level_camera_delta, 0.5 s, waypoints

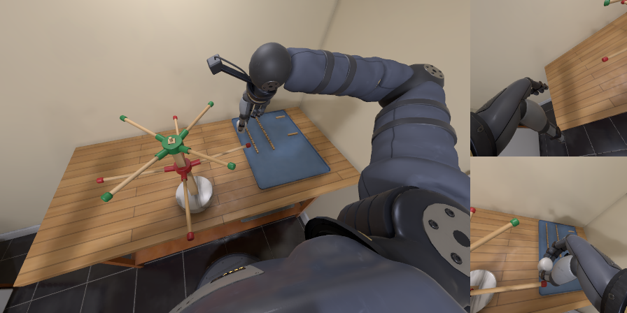R 22 317 386, -21 97 -7, 17 10 98, 24, tips 16 25 125, 21 65 126, 4 64 126, -10 40 66, -22 39 60. L -519 272 48, 0 100 0, 42 0 -91, 96, tips 15 12 123, 21 -106 124, 4 -106 125, -13 -107 122, -28 -104 102. Base. Camera 627, 0 78 62, 100 0 0

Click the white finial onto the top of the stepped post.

R365422428507447497485t500516496i499491498m500494497r500500500l501500499 L500500500 B500500500
